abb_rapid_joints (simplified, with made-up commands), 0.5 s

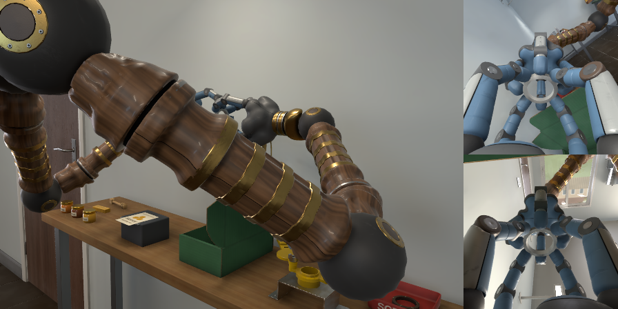R joints 32 53 -71 104 126 -52 -101, 572 185 1262, -28 96 0, -63 -18 76, 53, tips 0 -37 178, 35 0 178, -1 36 179, -37 0 179. L joints -96 -36 111 124 116 -68 47, 568 196 1263, 29 -96 0, -96 -28 7, 50, tips 0 33 177, 34 0 176, 0 -36 176, -35 0 176. Torso joints 402. Base. Camera 26 -686 1317, 55 82 -15, 84 -55 3
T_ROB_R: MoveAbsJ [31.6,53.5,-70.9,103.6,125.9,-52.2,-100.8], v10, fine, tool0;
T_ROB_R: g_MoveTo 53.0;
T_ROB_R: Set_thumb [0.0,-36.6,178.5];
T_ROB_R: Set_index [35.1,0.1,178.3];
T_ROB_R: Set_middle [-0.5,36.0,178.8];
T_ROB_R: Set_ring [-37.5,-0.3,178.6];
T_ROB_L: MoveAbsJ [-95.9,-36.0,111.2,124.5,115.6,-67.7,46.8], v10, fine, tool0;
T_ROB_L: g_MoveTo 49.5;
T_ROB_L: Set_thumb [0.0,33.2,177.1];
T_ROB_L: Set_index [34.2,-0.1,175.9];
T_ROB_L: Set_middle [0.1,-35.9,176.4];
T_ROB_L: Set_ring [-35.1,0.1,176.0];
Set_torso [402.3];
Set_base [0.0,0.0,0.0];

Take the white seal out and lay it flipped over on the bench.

T_ROB_R: g_MoveTo 69.8;
T_ROB_R: Set_thumb [0.0,-44.8,178.4];
T_ROB_R: Set_index [44.1,0.3,178.0];
T_ROB_R: Set_middle [-0.6,44.1,178.2];
T_ROB_R: Set_ring [-44.8,-0.3,179.1];
T_ROB_L: MoveAbsJ [-95.9,-36.0,111.3,124.4,115.7,-67.7,46.8], v10, fine, tool0;
T_ROB_L: g_MoveTo 34.5;
T_ROB_L: Set_thumb [0.0,0.3,157.1];
T_ROB_L: Set_index [-7.7,0.0,149.0];
T_ROB_L: Set_middle [0.1,8.7,147.7];
T_ROB_L: Set_ring [7.7,0.3,149.1];
